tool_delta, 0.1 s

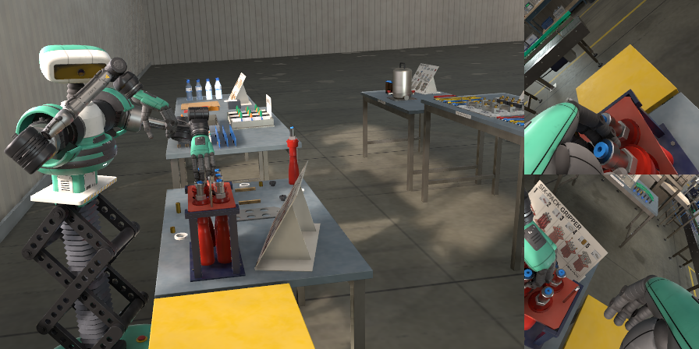R -321 308 1550, 1 100 -1, 100 0 7, 38, tips 15 20 125, 21 73 126, 4 73 126, -12 74 122, -28 76 109. L -239 494 1708, -1 100 0, -13 0 99, 20, tips 15 -30 124, 21 -66 125, 4 -64 125, -13 -61 122, -28 -62 110. Base. Camera 799, -2 28 96, 100 5 0

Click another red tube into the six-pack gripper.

R500500500500500500501t500500500m500500500r500500500l500500500 L502500503500500500485t502477492i499514496m500506498r500500500 B500500500
